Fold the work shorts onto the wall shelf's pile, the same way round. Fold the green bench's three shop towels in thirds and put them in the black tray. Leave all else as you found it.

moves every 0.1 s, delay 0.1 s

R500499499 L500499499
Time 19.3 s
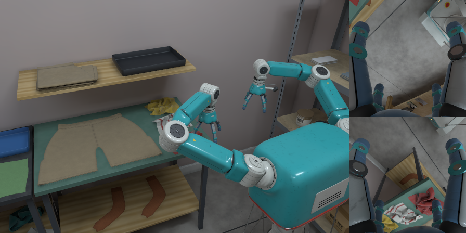C533 R609701587501600500411501455126t500427623i572500623m500572623r428500623e681658583 L536702524500600499589500545126t500573623i573500623m500427623r427500623e498661465

R501497499 L501497499
R501493499e499502502 L501494499e499500502
R501488499e499501503 L501489499e498498503
R500485499e498497503 L500485499e498494503
R500481499e498492502 L500480499e499489502
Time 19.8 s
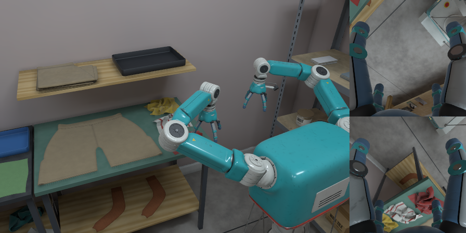C533 R609697587501600500411501455126t500427623i572500623m500572623r428500623e680658584 L537699524500600499589500545126t500573623i573500623m500427623r427500623e497659466

R501477499e498488501 L501477499e500486502
R501473499e497486500 L501474499e500485503
R500473499501500500500e497485499 L501473499e500484502
R500477499e498485499 L500476499e500484501
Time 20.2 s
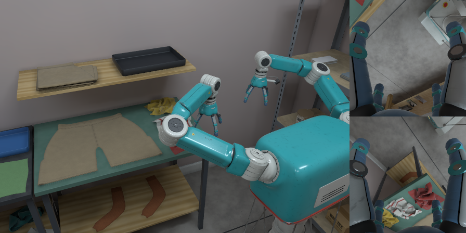C533 R609687587500600500411501455126t500427623i572500623m500572623r428500623e679652584 L537689524500600499589500545126t500573623i573500623m500427623r427500623e498652467

R500480499e499486500 L500480499e500485501
R501480499e499485500 L500480499e500484501
R501479499e499484500 L501479499e500483501
R500477499e499483500 L501478499e500482501
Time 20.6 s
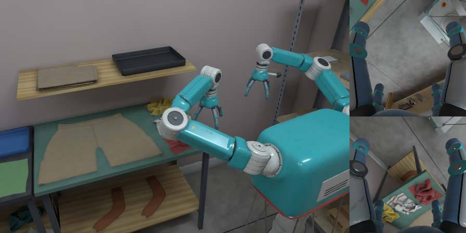C533 R609678586501600501411501455126t500427623i572500623m500572623r428500623e678645584 L536680524500600499589500545126t500573623i573500623m500427623r427500623e498645468

R500477499e498483500 L500477499e500482501
R500477499e499482500 L500476499e500482501
R501477499e499482500 L501477499e500481501
R501477500e499482500 L501477500e500481501
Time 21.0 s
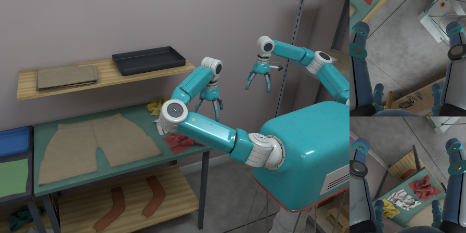C533 R609669586500600501411501455126t500427623i572500623m500572623r428500623e678637584 L536670524500600499589500545126t500573623i573500623m500427623r427500623e498637468

R501477500e499482500 L501477500e500481501
R500476499e498482500 L500477499e500482501
R500477499e498482500 L500477499e500482501
R500478499e499483500 L500477499e500482501
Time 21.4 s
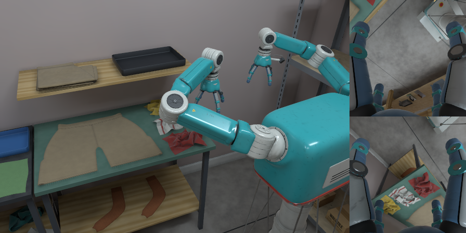C533 R609660587500600501411501455126t500427623i572500623m500572623r428500623e677631584 L537662524500600499589501545126t500573623i573500623m500427623r427500623e498631469

R501478499e499483500 L501478499e500482501
R501479499e499484500 L501479499e500483501
R500480499e498485500 L500480499e500485501
R500480499e498485500 L500480499e500486501
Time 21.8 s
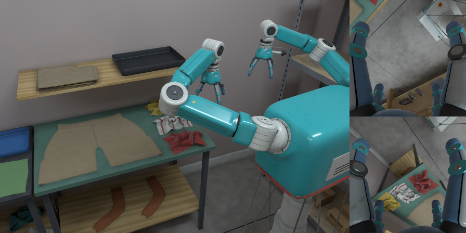C533 R609651587501600501411501455126t500427623i572500623m500572623r428500623e677624584 L537653524500600499589501545126t500573623i573500623m500427623r427500623e498623469

R501481499e499486500 L501482499e500486502
R501483499e499488501 L501483499e499486501
R501481499e498486501 L501480499e499485501
R500479499e498485500 L500479499e499485502
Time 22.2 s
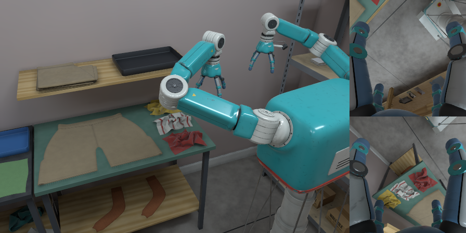C533 R609643587501600501411501455126t500427623i572500623m500572623r428500623e676616584 L537644524500600499589501545126t500573623i573500623m500427623r427500623e498615470

R500482499e498487501 L500482499e499486502
R500486499e499490501 L500486499e499488501
R501491499e499496501 L501491499e499494501
Re498501501 Le500500502
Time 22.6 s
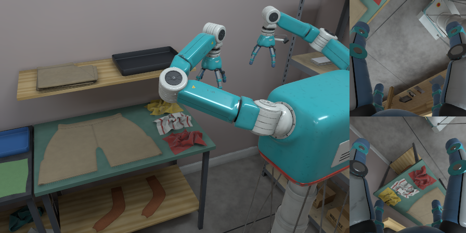C533 R609636587500600501411501455126t500427623i572500623m500572623r428500623e675612584 L536637524500600499589501545126t500573623i573500623m500427623r427500623e497610471

hold
hold
hold
hold
hold
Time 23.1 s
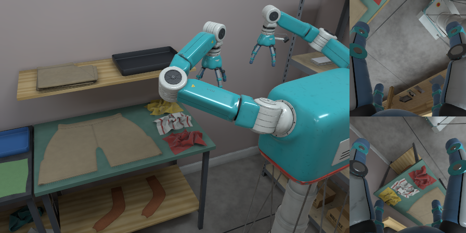C533 R609636587501600501411501455126t500427623i572500623m500572623r428500623e675612584 L537637524500600499589501545126t500573623i573500623m500427623r427500623e497610471

R500498499 B500500504
B500500511
B500500521
B500501530
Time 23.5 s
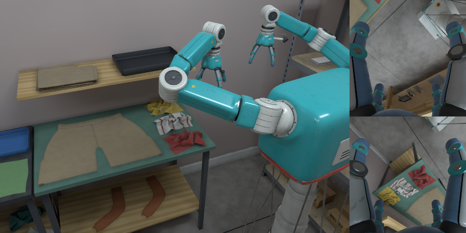C533 R607636587500600501411501454126t500427623i572500623m500572623r428500623e674612585 L536637523500600499588501547126t500573623i573500623m500427623r427500623e497610470

B500502537
R500498499 L500499498 B500503543
R499499500 B500504549
B500506555
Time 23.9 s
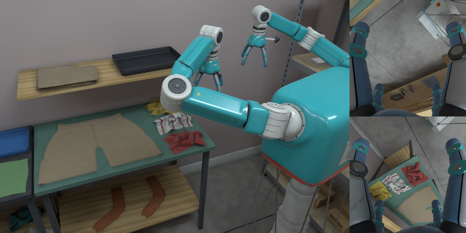C533 R595635583500600501417501444126t500427623i572500623m500572623r428500623e663612589 L532637511500600499582501557126t500573623i573500623m500427623r427500623e499610456

B500508562
R500498499 L500498499 B500510566
B501512569
B501515574
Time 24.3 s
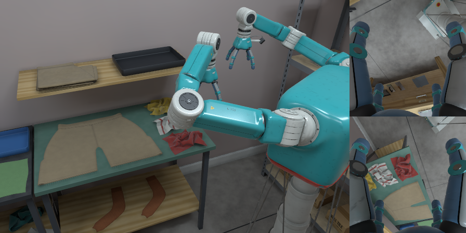C533 R573635572500600501432501427126t500427623i572500623m500572623r428500623e636612593 L527637489500600499568501573126t500573623i573500623m500427623r427500623e508610425

B502517577
R501499499 L501499499 B503519581
R500499498500499500500 B504522576
B504525572
